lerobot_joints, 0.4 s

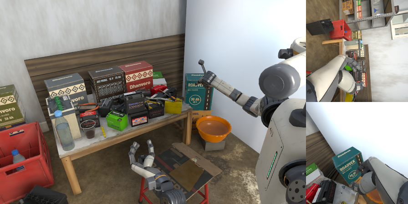R joints -3 57 32 88 3 -81 121, 352 -695 543, 60 -47 -64, -64 -77 -4, 17, tips 15 24 124, 16 69 125, 6 44 75, -10 40 67, -22 39 60. L joints 26 35 -43 108 21 -9 145, 505 -12 594, 23 -90 37, -91 -6 40, 39, tips 15 -20 124, 24 -74 125, 6 -74 125, -10 -40 66, -21 -39 60. Torso joints 113. Camera 300 516 1107, 25 -83 -51, -96 -27 -3
{"right_j1.pos": -2.8, "right_j2.pos": 56.6, "right_j3.pos": 32.3, "right_j4.pos": 87.9, "right_j5.pos": 3.1, "right_j6.pos": -81.4, "right_j7.pos": 121.0, "right_grip.pos": 18, "right_thumb_x.pos": 15.0, "right_thumb_y.pos": 24.4, "right_thumb_z.pos": 124.0, "right_index_x.pos": 15.5, "right_index_y.pos": 69.1, "right_index_z.pos": 124.9, "right_middle_x.pos": 6.1, "right_middle_y.pos": 43.5, "right_middle_z.pos": 74.5, "right_ring_x.pos": -10.1, "right_ring_y.pos": 40.4, "right_ring_z.pos": 66.6, "right_little_x.pos": -21.6, "right_little_y.pos": 38.9, "right_little_z.pos": 59.9, "left_j1.pos": 25.8, "left_j2.pos": 34.7, "left_j3.pos": -43.0, "left_j4.pos": 108.2, "left_j5.pos": 21.0, "left_j6.pos": -9.2, "left_j7.pos": 145.1, "left_grip.pos": 40, "left_thumb_x.pos": 15.1, "left_thumb_y.pos": -20.0, "left_thumb_z.pos": 124.0, "left_index_x.pos": 23.8, "left_index_y.pos": -73.9, "left_index_z.pos": 125.4, "left_middle_x.pos": 6.1, "left_middle_y.pos": -73.8, "left_middle_z.pos": 124.8, "left_ring_x.pos": -9.7, "left_ring_y.pos": -40.3, "left_ring_z.pos": 66.3, "left_little_x.pos": -21.3, "left_little_y.pos": -39.0, "left_little_z.pos": 59.7, "t1.pos": 112.6}

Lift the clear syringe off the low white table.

{"right_j1.pos": -2.7, "right_j2.pos": 57.0, "right_j3.pos": 32.3, "right_j4.pos": 88.0, "right_j5.pos": 3.4, "right_j6.pos": -81.7, "right_j7.pos": 120.8, "right_grip.pos": 18, "right_thumb_x.pos": 15.1, "right_thumb_y.pos": 24.1, "right_thumb_z.pos": 124.0, "right_index_x.pos": 15.4, "right_index_y.pos": 69.3, "right_index_z.pos": 124.9, "right_middle_x.pos": 6.0, "right_middle_y.pos": 43.5, "right_middle_z.pos": 74.6, "right_ring_x.pos": -10.1, "right_ring_y.pos": 40.4, "right_ring_z.pos": 66.7, "right_little_x.pos": -21.3, "right_little_y.pos": 38.9, "right_little_z.pos": 60.4, "left_j1.pos": 26.1, "left_j2.pos": 34.8, "left_j3.pos": -42.9, "left_j4.pos": 108.6, "left_j5.pos": 21.4, "left_j6.pos": -9.7, "left_j7.pos": 145.1, "left_grip.pos": 41, "left_thumb_x.pos": 15.2, "left_thumb_y.pos": -19.7, "left_thumb_z.pos": 124.0, "left_index_x.pos": 23.7, "left_index_y.pos": -74.1, "left_index_z.pos": 125.4, "left_middle_x.pos": 6.1, "left_middle_y.pos": -74.0, "left_middle_z.pos": 124.9, "left_ring_x.pos": -9.7, "left_ring_y.pos": -40.3, "left_ring_z.pos": 66.3, "left_little_x.pos": -21.0, "left_little_y.pos": -38.9, "left_little_z.pos": 59.1, "t1.pos": 69.5}
